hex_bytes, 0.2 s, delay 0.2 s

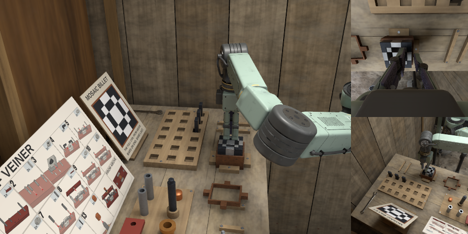R 148 587 966, 0 100 0, 19 0 98, 22. Base. Camera 675, -2 48 88, 100 4 0

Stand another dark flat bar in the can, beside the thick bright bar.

8558977AC800800800B4C800800800
